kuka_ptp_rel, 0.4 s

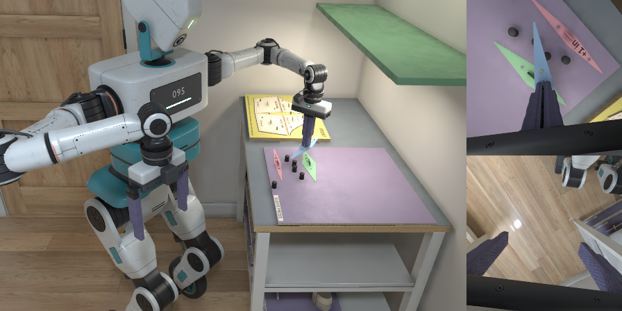R joints 107 66 -91 126 -75 98 -120, 349 -269 167, 0 0 -100, 0 100 0, 128. L joints 92 88 -90 115 -89 92 -61, 357 428 88, 0 0 -100, -100 -3 0, 1. Torso joints 292. Base. Camera 941 -781 795, -52 69 -51, 79 62 3

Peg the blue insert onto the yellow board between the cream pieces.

L: PTP_REL {A1 -0.88, A2 9.18, A3 0.95, A4 1.76, A5 -0.48, A6 0.05, A7 8.98}
L: GRIP(0.3)
